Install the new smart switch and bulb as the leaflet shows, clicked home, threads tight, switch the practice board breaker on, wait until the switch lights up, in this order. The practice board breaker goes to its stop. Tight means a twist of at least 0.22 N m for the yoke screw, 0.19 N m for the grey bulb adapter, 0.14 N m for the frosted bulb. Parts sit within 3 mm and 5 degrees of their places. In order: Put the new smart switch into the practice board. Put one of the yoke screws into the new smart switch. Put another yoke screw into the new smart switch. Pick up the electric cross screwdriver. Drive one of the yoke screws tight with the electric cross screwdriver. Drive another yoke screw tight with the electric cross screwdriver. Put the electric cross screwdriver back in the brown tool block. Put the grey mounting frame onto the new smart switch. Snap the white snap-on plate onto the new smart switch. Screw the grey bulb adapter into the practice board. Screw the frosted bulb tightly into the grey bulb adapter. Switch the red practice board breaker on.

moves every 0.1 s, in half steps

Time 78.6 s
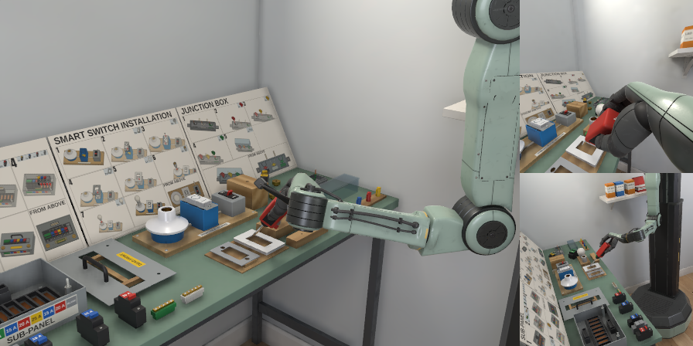C521 R510644567460568562554463575035t517526648i531579650m508582648r487551568e605626509

hold
hold
R498516499504500502500
R494532499507500503500
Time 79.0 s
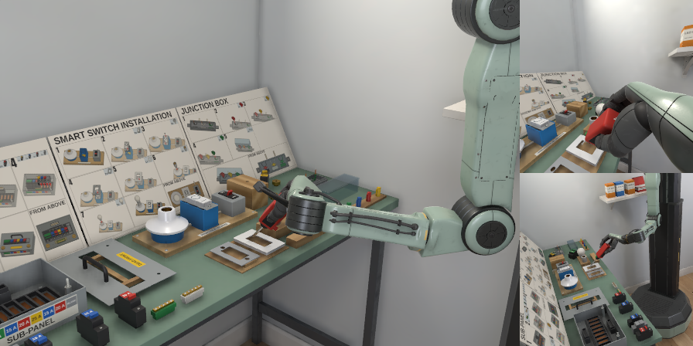C521 R509647567460567563555462575035t517526648i531579650m508582648r487551568e604626509

R489532506507500505500
R486522513
R483512519
R482502523
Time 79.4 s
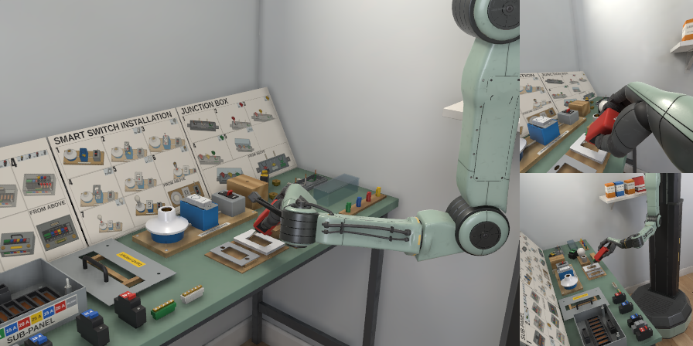C521 R506651570459564564556462574035t517526648i531579649m508582648r487551568e602626508

R481500524
R481506529
R482512527
hold
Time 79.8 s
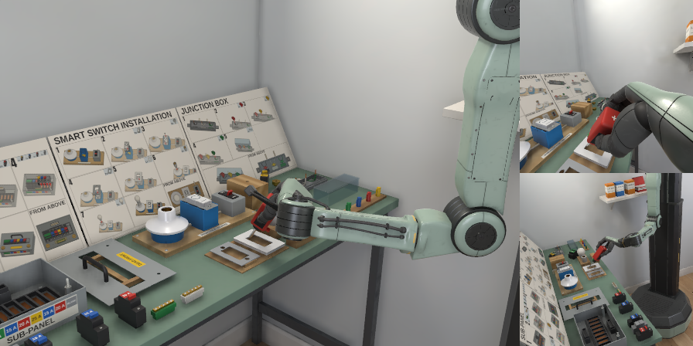C521 R504648572458565564555462574035t518526648i531579650m508581647r487551568e599627508

hold
R494520519503500499500
hold
R490520518
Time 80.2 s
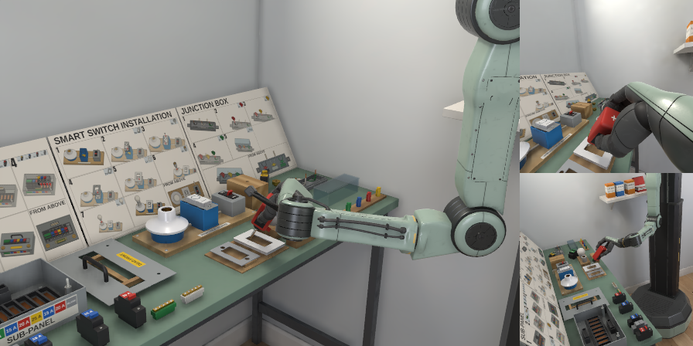C521 R504649572458564564555462574035t518526648i531579649m508581647r487551568e599627508

R490518518
hold
hold
hold
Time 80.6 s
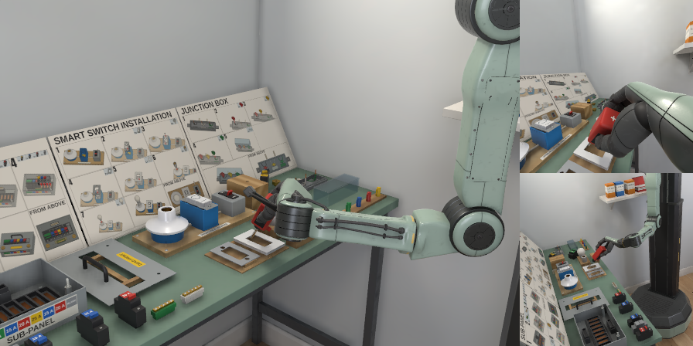C521 R504649572459564565555461574035t518526648i531579649m508581647r487551568e599627508

hold
hold
hold
hold
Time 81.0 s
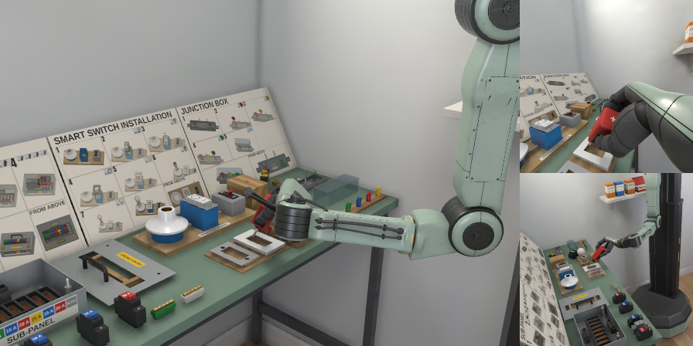C521 R504649573459564565555461573035t518526648i531579649m508581646r487551568e599627508

hold
hold
hold
hold
